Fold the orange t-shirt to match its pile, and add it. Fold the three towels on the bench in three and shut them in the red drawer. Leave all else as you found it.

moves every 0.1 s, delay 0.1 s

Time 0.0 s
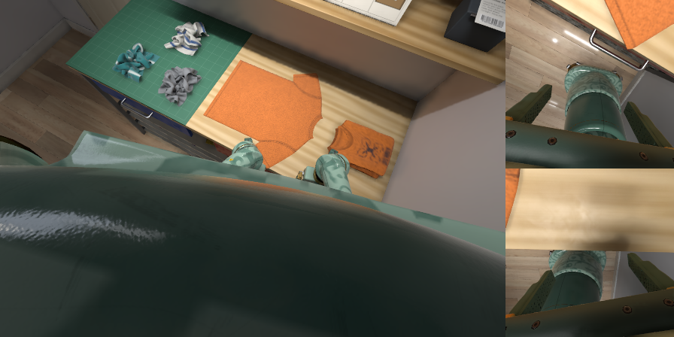C572 R555700298500600500597500474110e551608236 L494696306499600500596501473110e450608259 E514572

hold
E495503
E484478
E469444
E458411
E454399
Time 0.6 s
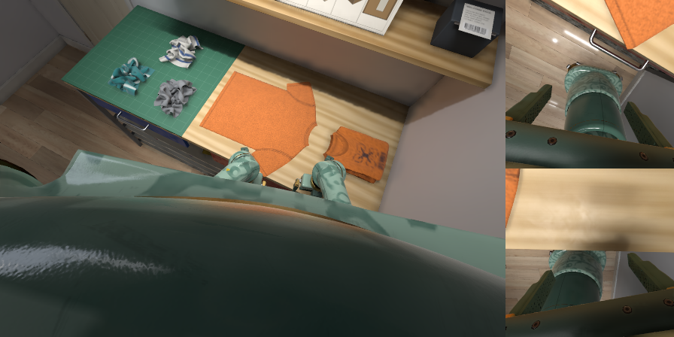C568 R552701300500600500598500479110e551609238 L491697304499600500598501479110e449609255 E511567

E459410
E473440
hold
hold
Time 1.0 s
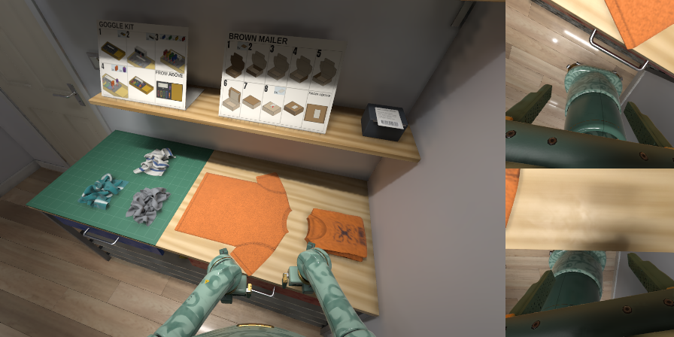C546 R539708302500600500600500497110e550616241 L478704295499600500600501497110e446616240 E501545

hold
hold
hold
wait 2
Le494500503
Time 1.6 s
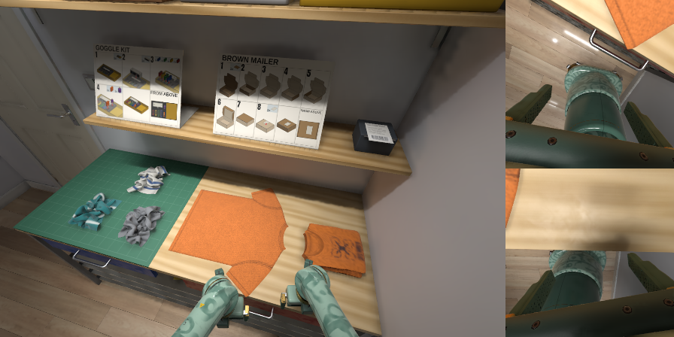C544 R538709302500600500600500499110e550617241 L477705294499600500600501498110e446617238 E500543

Le487500508
Le483500510
Le486500509
L500500499
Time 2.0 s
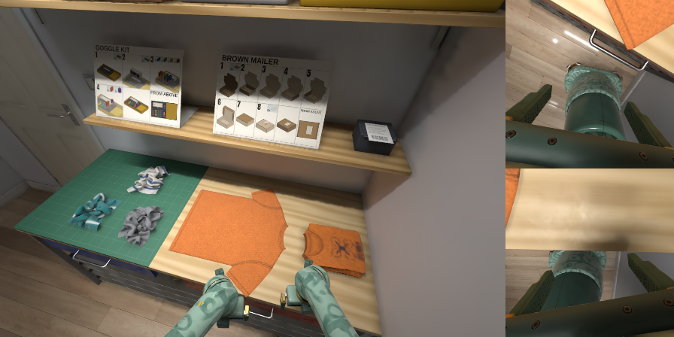C544 R538709302500600500600500499110e550616241 L477705295499600500600501498110e442617241 E500543

hold
hold
hold
hold
Re506500501
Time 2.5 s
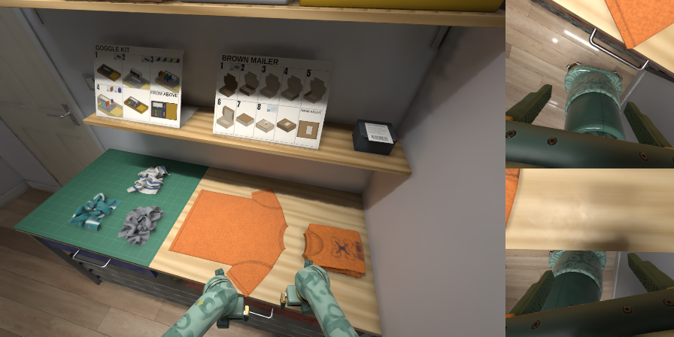C543 R538709302500600500600500499110e550617241 L477705294499600500600501498110e440617242 E500543

Re513501502
Re516501503
Re514500503
hold
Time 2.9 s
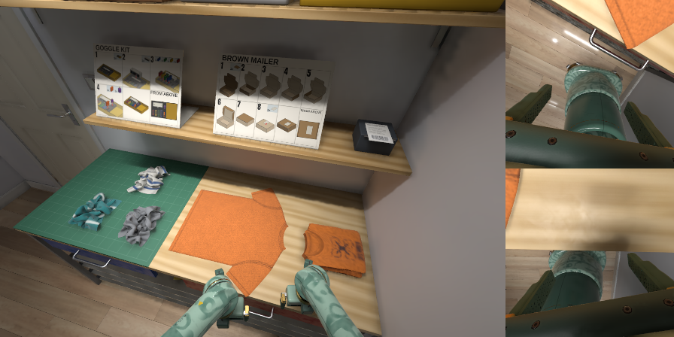C543 R538709302500600500600500499110e554617242 L477705294499600500600501498110e440617242 E500543

hold
hold
B501503498
B504511494
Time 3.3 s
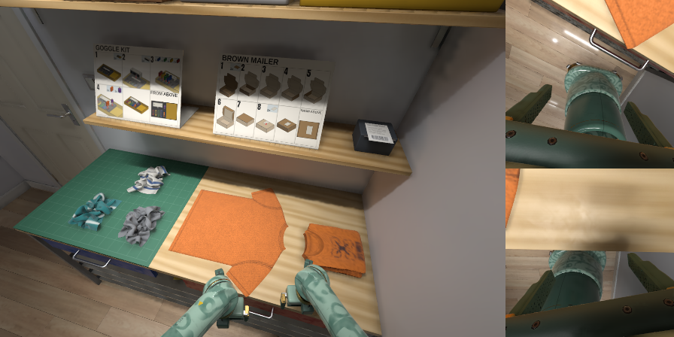C543 R538709302500600500600500499110e556617243 L477705294499600500600501498110e440617242 E500543

B509521489
B514531484
B518541479
B521548474
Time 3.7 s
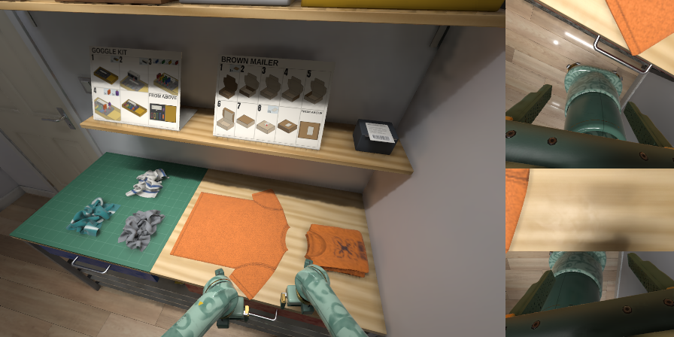C543 R538709303500600500600500499110e555617243 L477705295499600500600501498110e439617242 E500543

B524555471
B525559469
B526561468
B527560468
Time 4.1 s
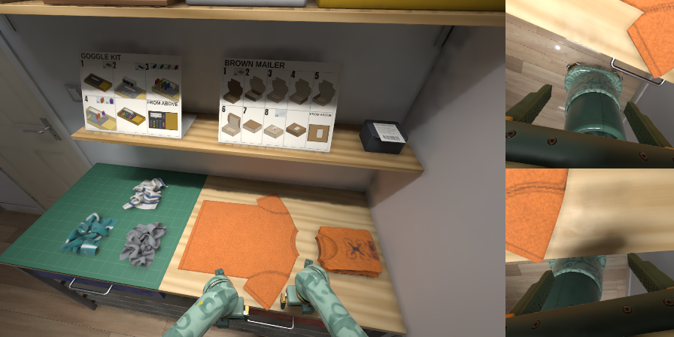C543 R538709302500600500600500499110e555617243 L477705295499600500600501498110e440617242 E500543

B526558469
R501500500 B524555471
B522550473
B518542477
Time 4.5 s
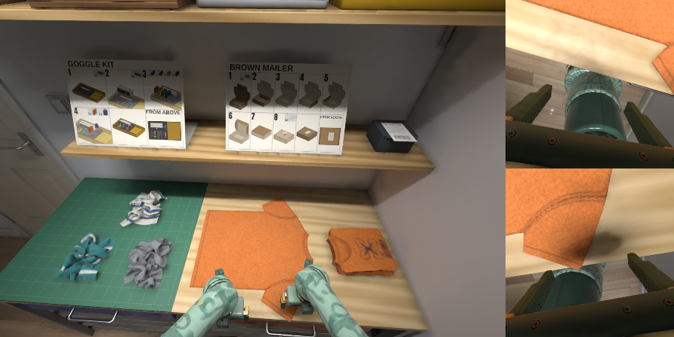C544 R538709302500600500600500499110e556617242 L477705294499600500600501498110e440617242 E500543

B514533483
L502499499 B510523488
B505512494
hold
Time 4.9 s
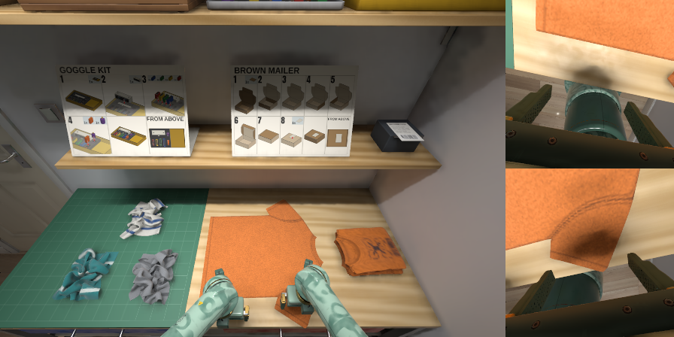C544 R539709302500600500600500499110e557617242 L478705294500600500600500498110e441617241 E500543

hold
hold
hold
hold
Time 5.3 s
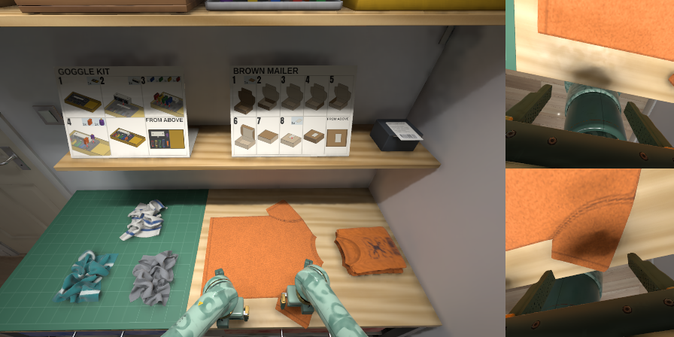C543 R538709302500600500600500499110e555617243 L477705295499600500600501498110e440617242 E500543

R500499500 L500499500
Re500504497 Le499504498
Re500509494 Le498509496
Re500513492 Le498513494
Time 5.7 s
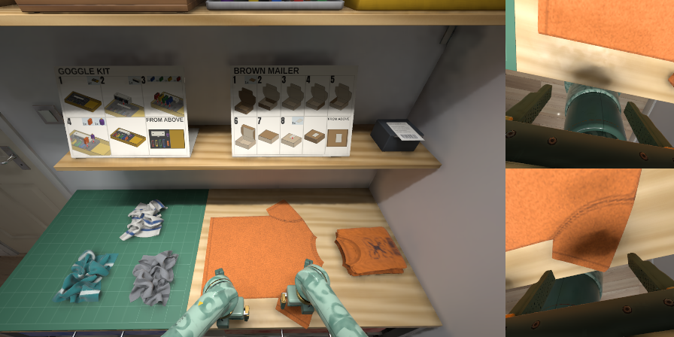C543 R538708302500600500600500499110e556617242 L477705294499600500600501498110e440617241 E500543

R499499500e500515492 L500499500e498515493
Re499518491 Le499518492
Re498520490 Le499520492
Re498521491 Le500521492
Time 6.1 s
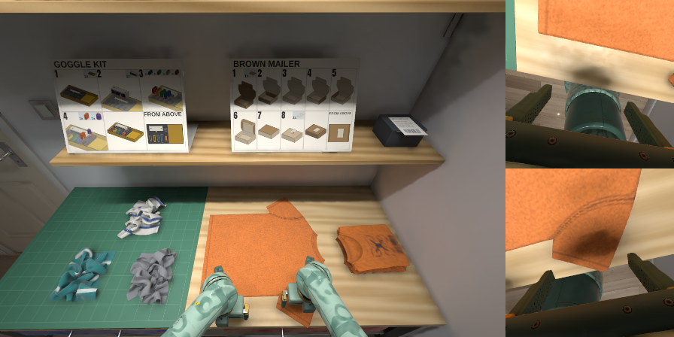C544 R538702302500600500600500499110e556617238 L477699294499600500600501498110e439618238 E500543

Re497521492 Le501521492
Re496521493 Le502521493
R500500500e496520493 Le502520494
Re496518495 Le503518494
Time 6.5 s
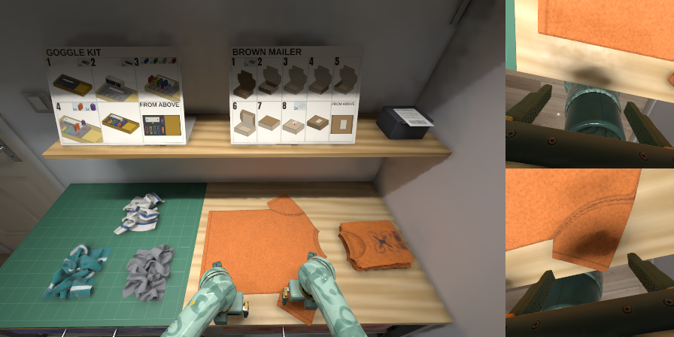C543 R538693302500600500600500499110e555618234 L477690294499600500600501499110e439618234 E500543

R499500500e495516496 Le503516495
Re496514497 L500501500e503514496
R500501500e497511498 Le502511498
Re498507499
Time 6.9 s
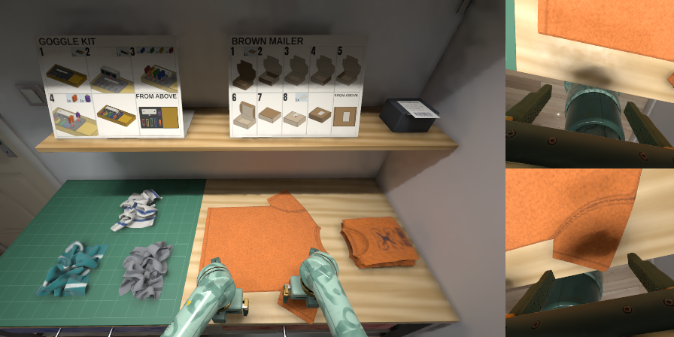C544 R538686301500600500600500498110e553618231 L477683293499600500600501499110e440618232 E500543

hold
hold
hold
R500499499500496500460 L498499501500500500460
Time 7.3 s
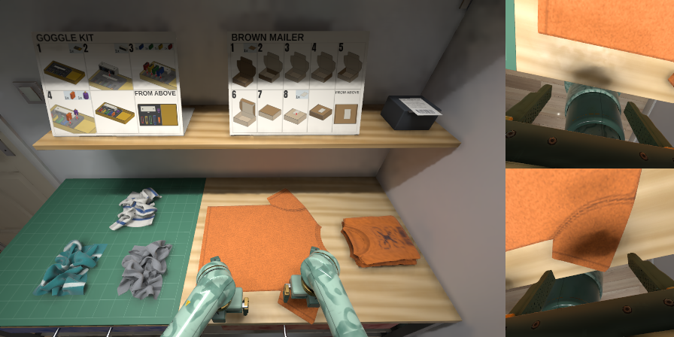C543 R538685301500600500600500498110e552618231 L477681293499600500600501499110e440618231 E500543

R501497499500493500460 L496498503500500500460
R501496499500489500460 L494497505500500500460
R502495499500486500460 L493496506500500500468
R502494498500485500468 L492495507
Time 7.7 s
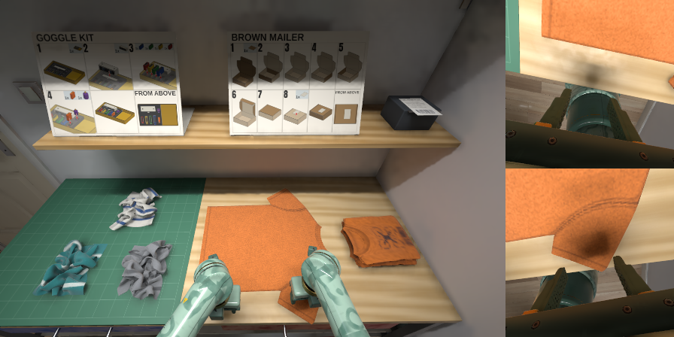C543 R539684300500600500599500511055e554618230 L476680294499600500600501499041e440618232 E500543

R502494498500484500500 L492495507
R502494499500484500500 L492496506
R501494499500485500500 L492496506
R501494499500485500500 L492495507
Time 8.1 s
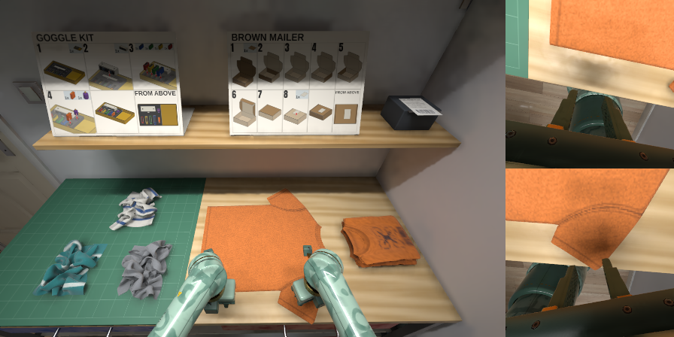C543 R539681300500600500594500534038e558618230 L472678297499600500600501499038e439618233 E500543

R502494498500485500500 L492495507
R502494498500484500500 L491495507
R502494498499484500500 L492495507
R502494499499485500500 L492495507
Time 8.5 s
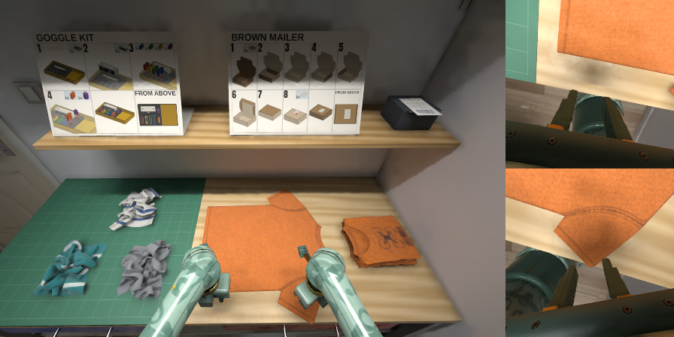C543 R540678299500600500584500555038e561618230 L469676300499600500600501499038e438618235 E500543

R502494499500485500500 L492496506
R502494498500485500500 L492496506
R502494498500485500500 L492495507
R501494499500484500500 L492495507
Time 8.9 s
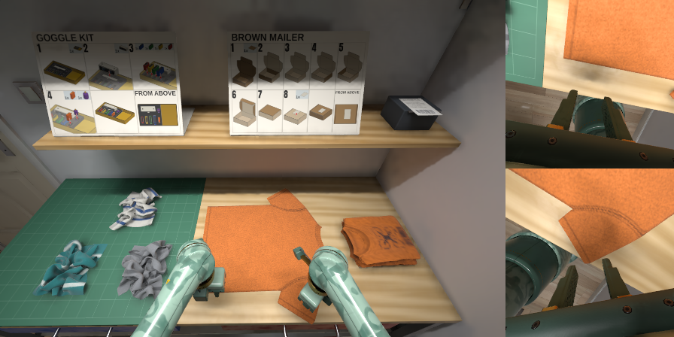C543 R541676299500600500570500572038e565618230 L465674303499600500600501499038e437618236 E500543

R501494499500484500500 L492495507
R502494498500485500500 L492495506
R502494498500485501500 L492495506
R502494498500485501500 L492495507
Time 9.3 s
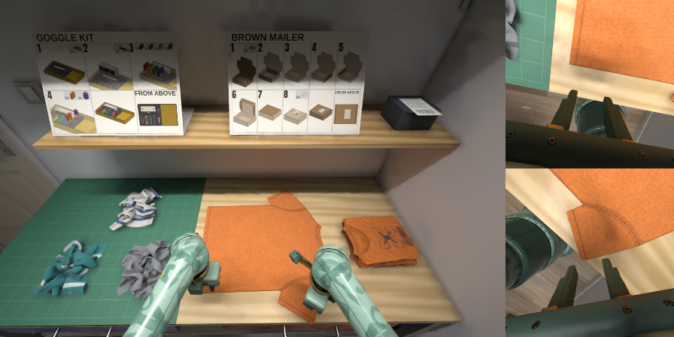C544 R542673298500600500551499586038e570617231 L462672306499600500600501499038e437618238 E500543

R502494499500485500500 L492495507
R502494499499485500500 L492496507
R501494499500485500500 L492496507
R501494498500484500500 L492495507
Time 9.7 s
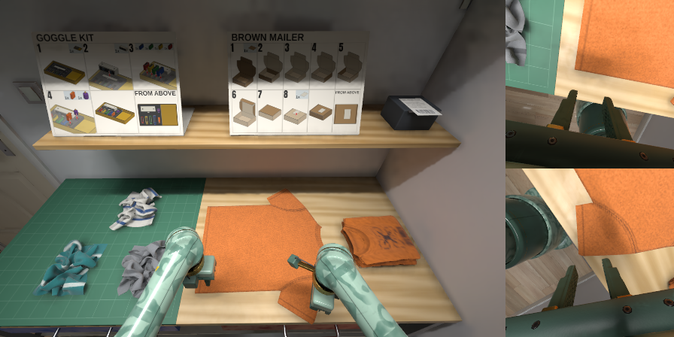C544 R542670297500600500527500596038e575616232 L458670310499600500600501499038e436617241 E500543

R502494498500484500500 L492495506
R502495499500486500500 L493496506
R501495499500488500500 L494496505
R501496499500491500500 L495497504
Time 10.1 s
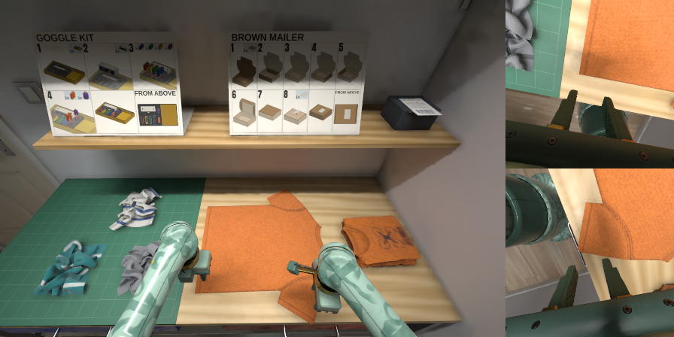C543 R543669297500600500508500600038e578615233 L456668312499600500600501499038e435617242 E500543

R501497499500494500500 L497498502
L498499501
hold
hold
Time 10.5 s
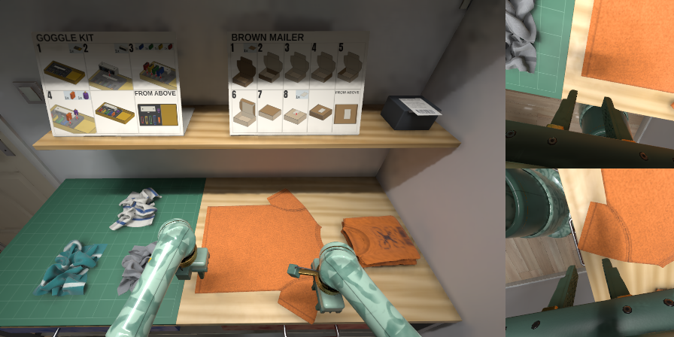C543 R543668297500600500501500600038e580615234 L454668313499600500600501499038e435617243 E500543

hold
R500502500 L501501500
R500507500e506505505 L501507500e497507500
R500514499e511511507 L500514499e497515500
R500521499499500500500e512516508 L500521499e499521499
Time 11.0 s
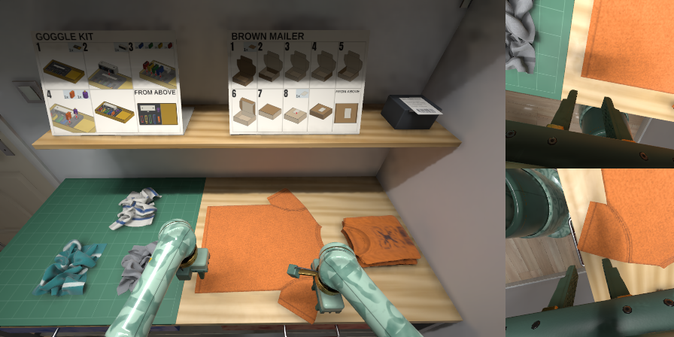C543 R543668297500600500501500600038e581613234 L454668313499600500600501499038e434616244 E500543

R500526500e511517508 L500526500e499522500
R500525500e509518507 L500526500e498522500
R500523499e508518505 L500523500e499522500
R500521499e507518505 L500521500500500499500e500522500
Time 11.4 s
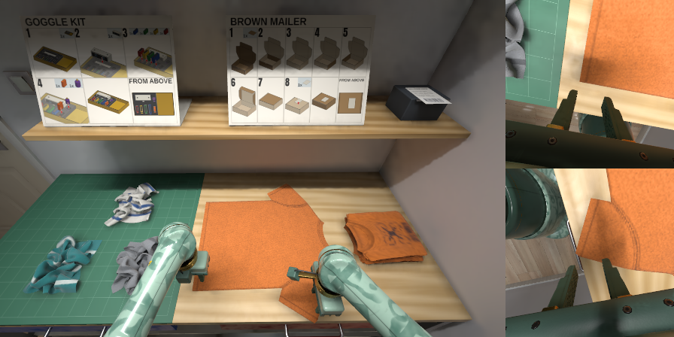C544 R543669295500600500501500600038e585611236 L454670312499600500600501499038e433616242 E500543

R500520500e507518505 L500519500e500521500
R500520500e507518505 L500520500e500521500
R500520500e507518506 L500521500e500521500
R500520500e508517506 L500521499e500522500
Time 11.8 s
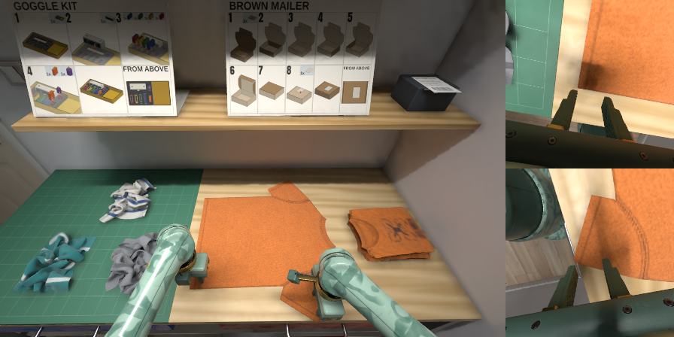C544 R543670293500600500501500600038e589611237 L454670310500600500600500499038e433617241 E500543

R500520500e509516508 L500519499e500521500
R500516500e510515509 L500516500e501521500
R500510500e511512509 L500510500e502519500
Re508505507 Le502510500
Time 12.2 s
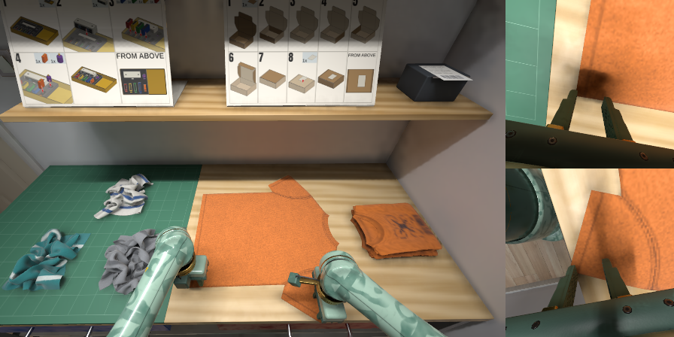C544 R543668292500600500501500600038e592608238 L454669308500600500600500499038e433616239 E500543

hold
L500500500
hold
hold
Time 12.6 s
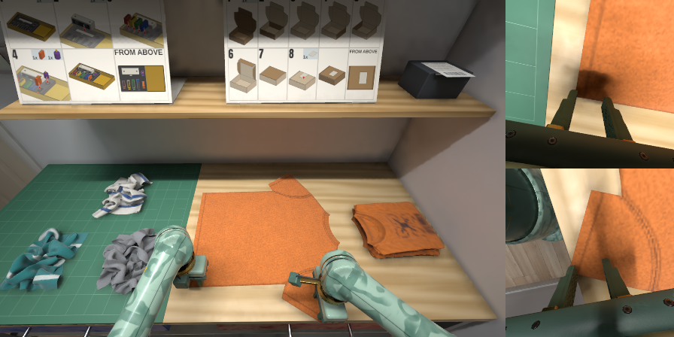C543 R543667292500600500501500600038e594608240 L454667308500600500600500499038e434617239 E500543

R500503500 L500502500
R500505500 L501505500
R500506500 L501506500501500501500
R500505501 L501505500
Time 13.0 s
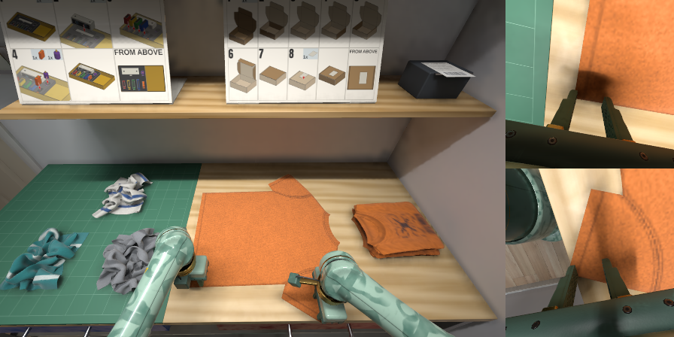C543 R543669292500600500501500600038e594609240 L455669308500600500600500499038e434617239 E500543

L501503499
hold
R500500500
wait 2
R500501500 L500501500
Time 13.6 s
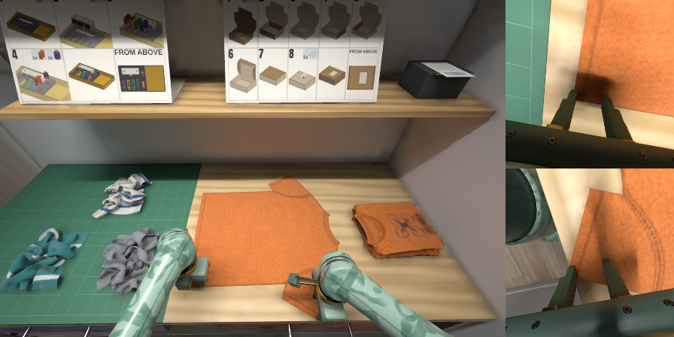C544 R543670292500600500501500600038e593609240 L455670308499600501600501499038e433617238 E500543

R500502500 L500502500
R500502500 L500503500
R500502500 L500503500
R500503500 L500503500
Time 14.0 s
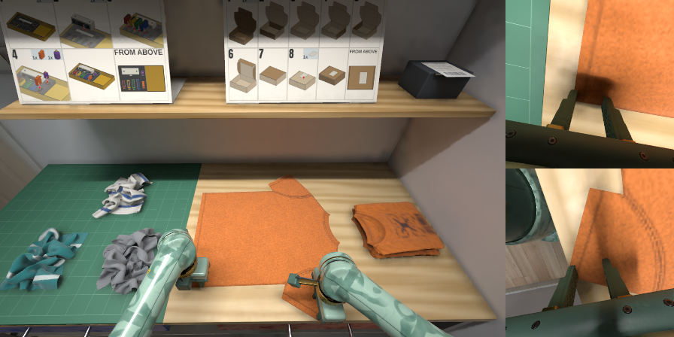C543 R543670292500600500501500600038e593609240 L455671308499600501600501499038e433617239 E500543

hold
R500502500
R500502500500500500500 L500502499
hold
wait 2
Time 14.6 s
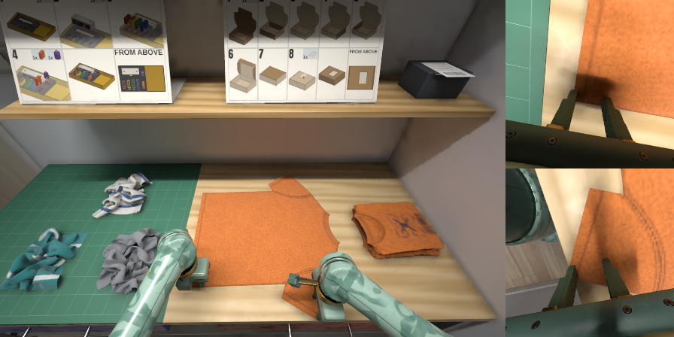C543 R543671292500600500501500600038e593609240 L455671308499600501600501499038e433617239 E500543

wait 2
R500502500500500500496 L500502500499500499496
hold
R500502500500500500496 L500502500500500500496
R501502499500500500496 L500503499500500500500
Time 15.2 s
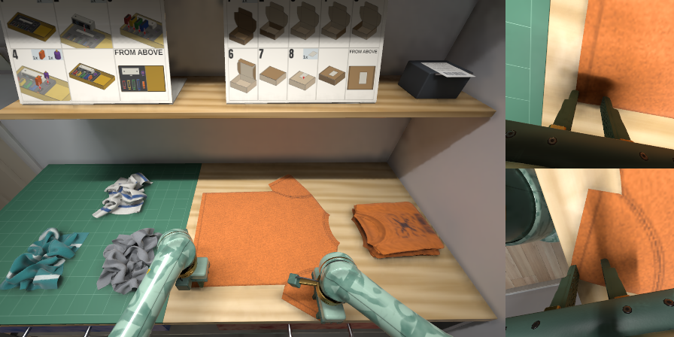C543 R543671292500600500501500600032e593609240 L455671308500600500600500499031e433617239 E500543

R501502499500500500496 L500502499500500500496
R501502499500500500496
R500502500500500500496 L500502500499500499496
R500502500500500500496
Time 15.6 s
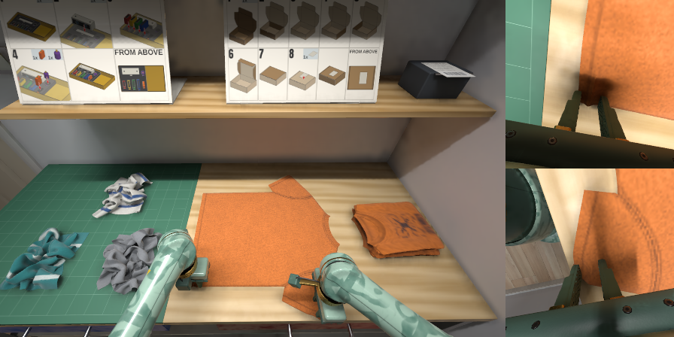C543 R543670292499600500501500600025e594609239 L455671308499600501600501499023e433617239 E500543

R500502500500500499496 L501502499500500500496
R501502500500500499496
R501502500500500500496 L500502499500500500496
R501502500500500500496
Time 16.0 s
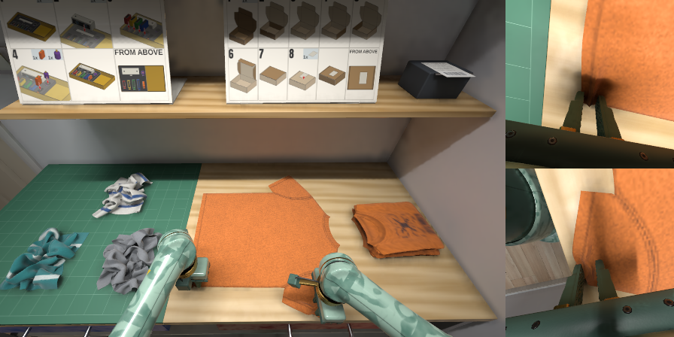C543 R543670292500600500501500600017e593609240 L455671308499600501600501499016e433617239 E500543

R501503499500500500496 L500503500499500499496
R501502499500500500496
R501502499499500499496 L500502499500500500497
R500503500499500499497
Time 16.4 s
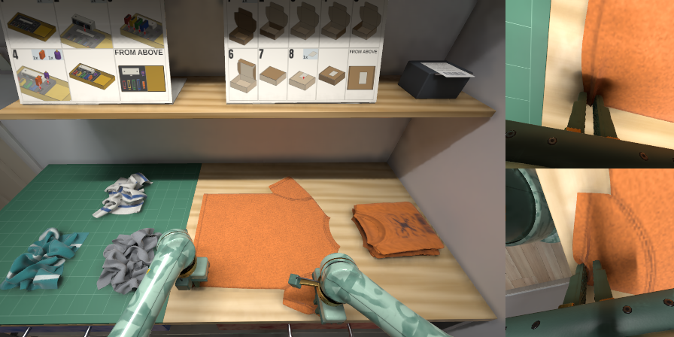C543 R543671292499600501501499600010e594609239 L455671308500600501600500499008e433617239 E500543

R500502500500500500497 L500502499499500500497
hold
R501502500500500500497
hold
